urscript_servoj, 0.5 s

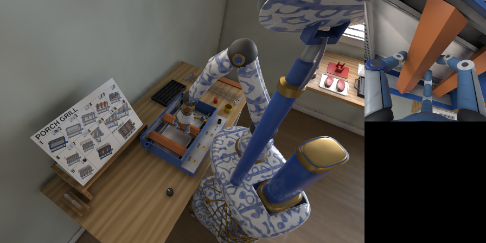R joints -40 25 5 131 -16 16 -67, 336 261 123, 13 8 -99, -59 81 -2, 52, tips 0 -48 146, 27 17 144, -14 17 145. Torso joints 580. Base. Camera -313 508 1020, 59 -22 -77, -32 -95 3
servoj([-0.7027, 0.4333, 0.0905, 2.2808, -0.2734, 0.2867, -1.1626])
rq_move(162)
set_thumb([0.000, -0.048, 0.146])
set_index([0.027, 0.017, 0.144])
set_middle([-0.014, 0.017, 0.145])
set_torso([0.580])
set_base([0.000, 0.000, 0.0000])

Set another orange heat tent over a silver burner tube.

servoj([-0.7411, 0.5014, 0.0481, 2.2815, -0.3025, 0.2137, -1.1285])
rq_move(188)
set_thumb([0.000, -0.034, 0.144])
set_index([0.027, 0.016, 0.144])
set_middle([-0.006, 0.004, 0.140])
